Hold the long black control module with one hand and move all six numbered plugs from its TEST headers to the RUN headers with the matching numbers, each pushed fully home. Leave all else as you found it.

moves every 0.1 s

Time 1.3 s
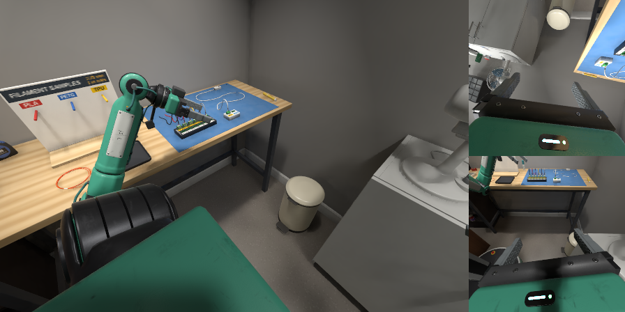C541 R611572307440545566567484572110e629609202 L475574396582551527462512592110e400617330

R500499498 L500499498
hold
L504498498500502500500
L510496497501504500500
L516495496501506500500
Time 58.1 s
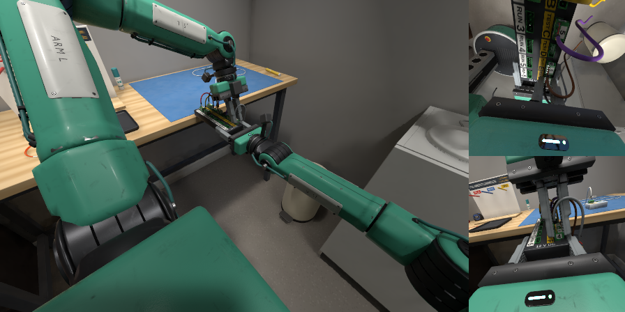C541 R491583392433499575575500567070e585577277 L502578390524593472575500567014e422493348

L500495499
L500491499
L500486498
L500483498
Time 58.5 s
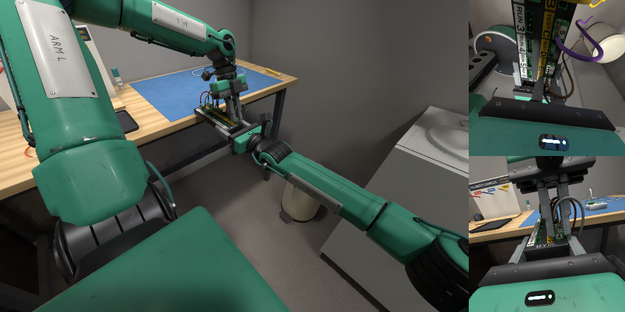C541 R491581392433498575575499567070e585576277 L502577390524593473575500567014e422493348

L500481499
L500481499
L499488499
hold
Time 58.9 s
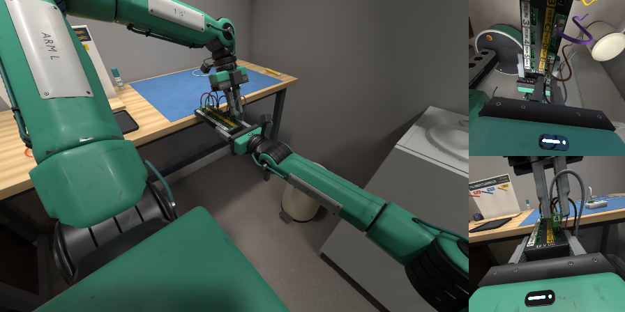C541 R491583392433499575575500567070e585577277 L502571390524593473575500567014e422491346

hold
hold
hold
hold
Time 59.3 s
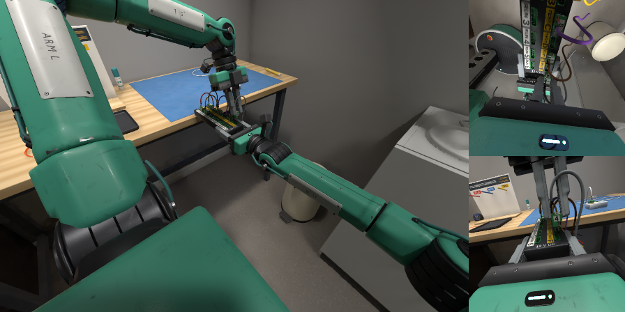C541 R491583392433499575575500567070e585577277 L502571390524593472575500567014e422491346

L500499499
hold
L500499499
hold
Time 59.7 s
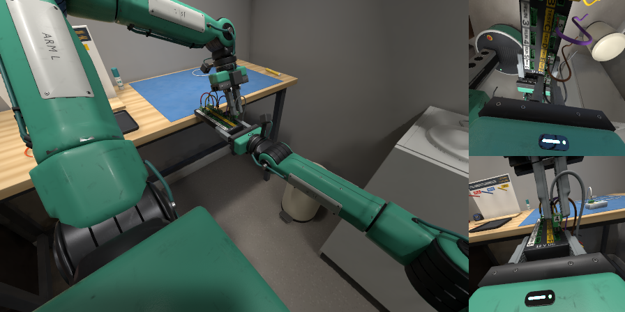C541 R491583392433499575575500567070e585577277 L502571390524593472575500567014e422491346

hold
hold
hold
L501491503
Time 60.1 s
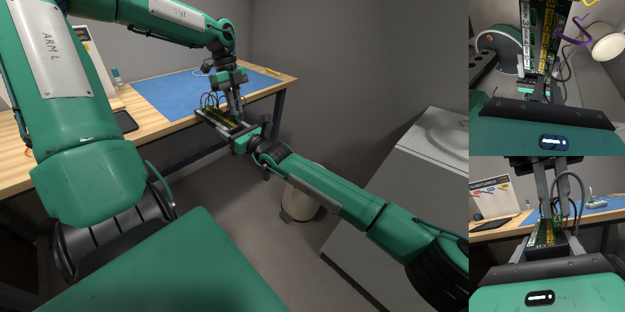C541 R491583392433499575575500567070e585577277 L502571390524593472575500567014e422491346

L503482509e509497503
L505475514e513496504
L504474516e513498505
L497479519e509502506
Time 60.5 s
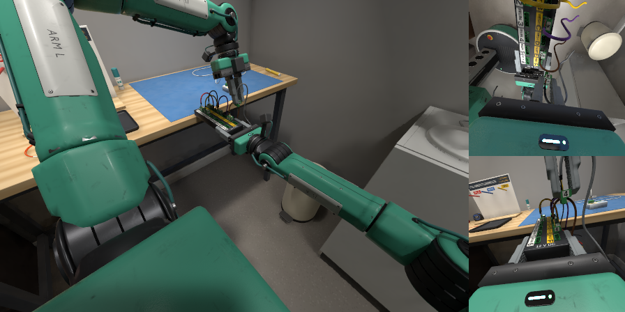C541 R491583392433499575575500567070e585577277 L503562396524593472575501567014e425490347

L489486520e504505507
L483493518e499507507
L480497513e495507505
L479501502e489506500
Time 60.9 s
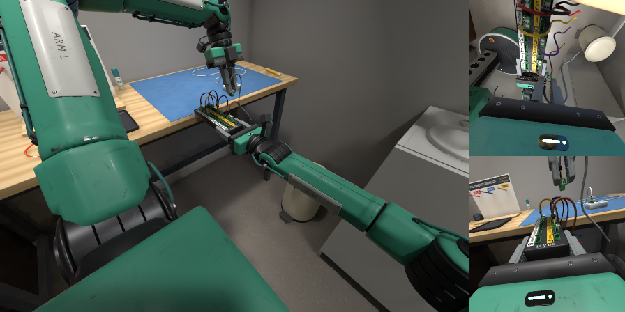C541 R491583392433499575575500567070e585577277 L497559404524593472575500567014e425492348

L479504491e484504494
L478507483e480503489
L478509479e479504488
L483515482e483506493
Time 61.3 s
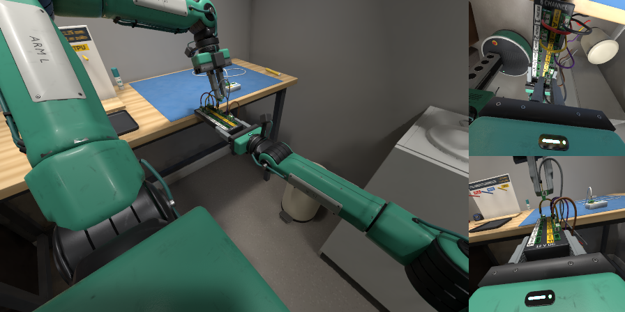C541 R491582392433499575575500567070e586577277 L488562398524593473575500567014e416493343

L490520488e491507500
L496522494e497507505
L499521497e499508507
L499516498e500507507
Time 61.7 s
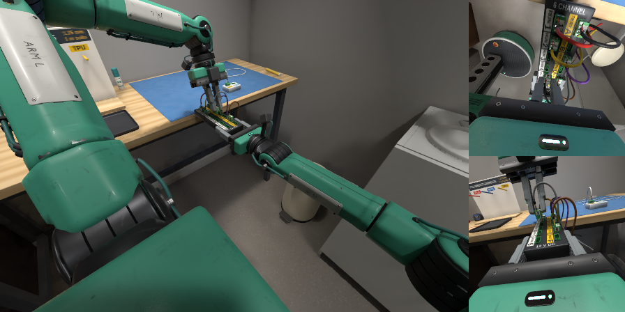C541 R491583392433499575575500567070e586576277 L485572395524593472575500567014e412496343

L499511498e501505506
hold
L500500498
hold
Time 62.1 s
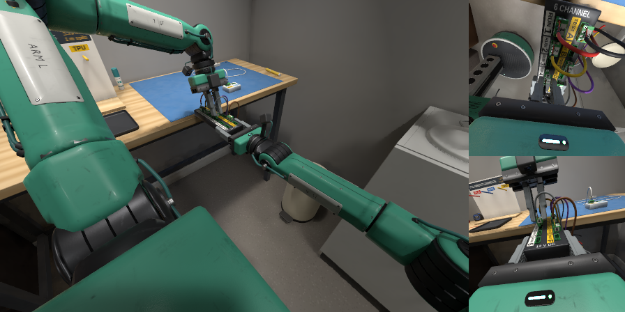C541 R491583392433499575575500567070e586577277 L485575395524593472575500567014e412496344

hold
hold
hold
L500498499
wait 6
L501499498
L502500498
L501502498
